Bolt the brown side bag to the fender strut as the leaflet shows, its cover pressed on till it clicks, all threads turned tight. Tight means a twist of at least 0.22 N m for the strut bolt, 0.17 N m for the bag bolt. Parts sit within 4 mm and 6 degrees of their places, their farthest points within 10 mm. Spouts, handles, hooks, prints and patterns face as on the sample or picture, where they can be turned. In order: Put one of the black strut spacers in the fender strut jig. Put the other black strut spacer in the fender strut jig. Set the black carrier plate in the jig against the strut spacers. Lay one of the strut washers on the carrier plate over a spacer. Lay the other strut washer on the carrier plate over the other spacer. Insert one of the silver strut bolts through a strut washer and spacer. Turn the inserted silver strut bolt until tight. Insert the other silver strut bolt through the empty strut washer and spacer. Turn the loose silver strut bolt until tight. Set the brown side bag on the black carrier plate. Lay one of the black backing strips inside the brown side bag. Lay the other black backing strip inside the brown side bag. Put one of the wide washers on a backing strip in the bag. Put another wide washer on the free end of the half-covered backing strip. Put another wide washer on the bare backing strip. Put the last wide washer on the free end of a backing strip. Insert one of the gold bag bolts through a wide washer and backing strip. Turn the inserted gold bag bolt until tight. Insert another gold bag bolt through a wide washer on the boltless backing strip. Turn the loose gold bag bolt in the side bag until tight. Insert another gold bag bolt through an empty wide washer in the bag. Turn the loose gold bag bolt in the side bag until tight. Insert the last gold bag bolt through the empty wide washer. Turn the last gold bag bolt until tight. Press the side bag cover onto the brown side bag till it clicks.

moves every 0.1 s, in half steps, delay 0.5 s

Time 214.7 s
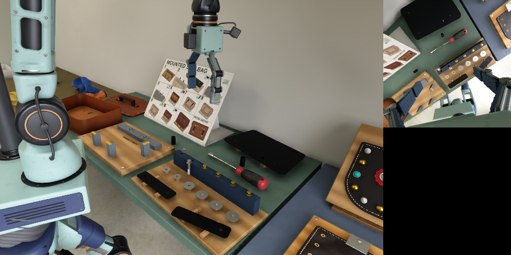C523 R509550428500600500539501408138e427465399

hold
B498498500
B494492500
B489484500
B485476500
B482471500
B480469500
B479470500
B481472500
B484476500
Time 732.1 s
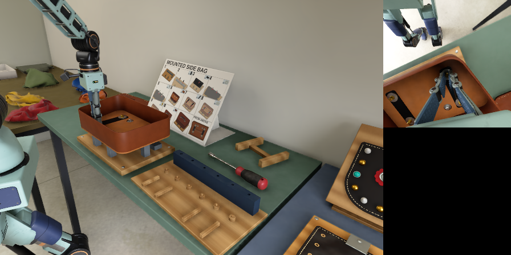C523 R413590478499600500441499581010e389467412

R500500500500600500500
R500500500500604500500
R499500501500602500500
R499500501500604500500
R499500501501604501500
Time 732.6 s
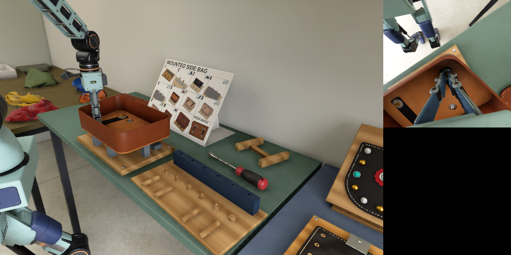C523 R413590478500600500453499588009e389467412

R499500501501604501500
R500500503500604500500
R500500503500604500500
R500500503501604501500
R500500503501602501500
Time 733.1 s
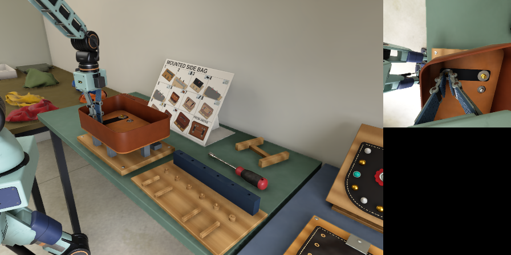C523 R413590478500600500554500584009e387467413

R500500503500604500500
R500500503500604500500
R501500501501604501500
R501500501501604501500
R501500501500604500500
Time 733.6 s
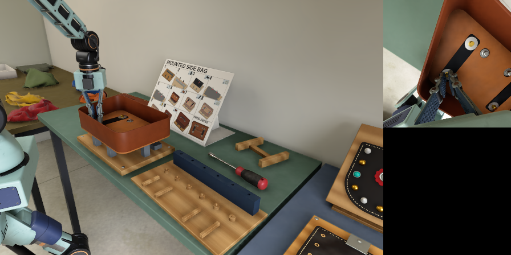C523 R413590478500600500599500512009e386467414

R501500501500604500500
R501500501500606500500
R501500501500604500500
R501500501500606500500
R500500500500486500500
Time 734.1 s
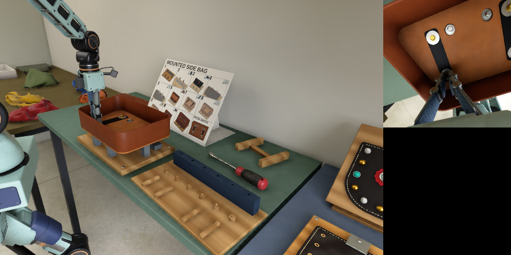C523 R413590478499600500557501418009e385466414

hold
hold
hold
hold
R500500500500502500510
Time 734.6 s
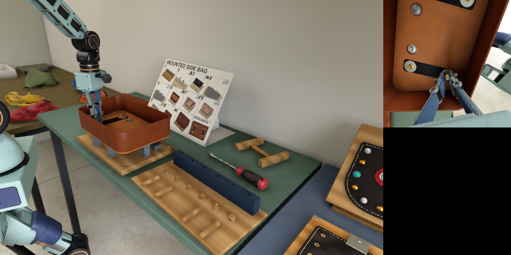C523 R413590478499600500474500403011e385467415

hold
hold
hold
hold
hold
R500478500500500500530
